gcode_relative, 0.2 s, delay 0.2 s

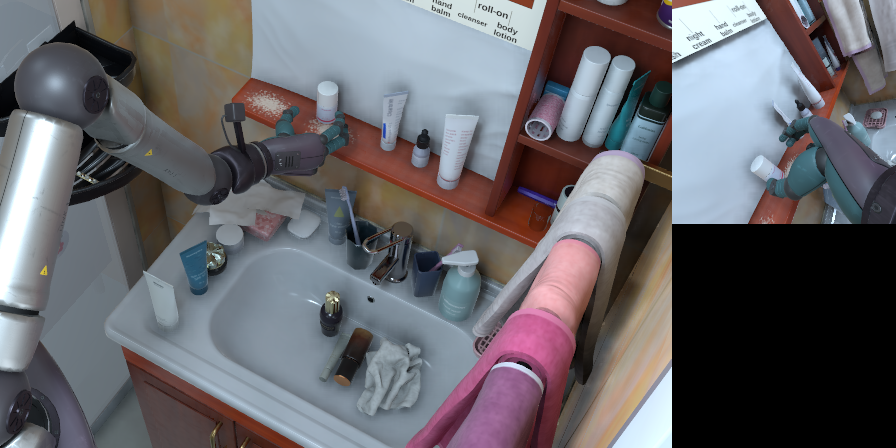R 692 270 495, 73 63 -26, 66 -75 0, 58, tips 15 10 125, 24 83 125, 7 83 125, -10 40 66, -21 39 60. Camera 113 -543 1542, 37 47 -80, 82 -57 4

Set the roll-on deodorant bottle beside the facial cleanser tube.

G91 G1 X16.0 Y13.6 Z-5.3 A0.0 B0.0 C0.0 S39.2
M100 (thumb) 1.1 10.5 -1.0
M100 (index) -1.0 -5.6 0.0
M100 (middle) -1.0 -5.5 -1.0
M100 (ring) 0.0 0.0 -1.2
M100 (little) -0.2 1.0 -1.3
